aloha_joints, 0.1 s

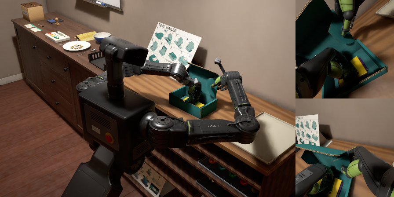R joints 87 46 -73 92 85 -49 62, 593 -102 136, 0 70 -71, 100 -1 0, 15, tips 15 38 120, 20 67 124, 4 69 124, -12 70 122, -27 73 109. L joints 91 15 -82 95 52 -84 72, 538 -29 58, 7 -1 -100, -99 13 -7, 18, tips 15 -31 124, 21 -63 126, 4 -63 126, -13 -64 122, -27 -66 109. Torso joints 312. Base. Camera -675 -811 878, 64 59 -50, 68 -74 -1
[1.581, 0.269, -1.438, 1.658, 0.915, -1.469, 1.248, 0.18, 0.015, -0.031, 0.124, 0.021, -0.063, 0.126, 0.004, -0.063, 0.126, -0.013, -0.064, 0.122, -0.027, -0.066, 0.109, 1.512, 0.806, -1.277, 1.605, 1.489, -0.859, 1.080, 0.16, 0.015, 0.038, 0.120, 0.020, 0.067, 0.124, 0.004, 0.069, 0.124, -0.012, 0.070, 0.122, -0.027, 0.073, 0.109, 0.312, 0.000, 0.000, 0.000]

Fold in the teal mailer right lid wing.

[1.564, 0.272, -1.454, 1.663, 0.898, -1.460, 1.259, 0.25, 0.017, -0.025, 0.125, 0.021, -0.063, 0.126, 0.004, -0.063, 0.125, -0.013, -0.064, 0.122, -0.027, -0.066, 0.109, 1.527, 0.797, -1.295, 1.613, 1.422, -0.857, 1.175, 0.03, 0.016, 0.045, 0.119, 0.020, 0.059, 0.123, 0.004, 0.064, 0.124, -0.012, 0.065, 0.122, -0.027, 0.068, 0.109, 0.312, 0.000, 0.000, 0.000]
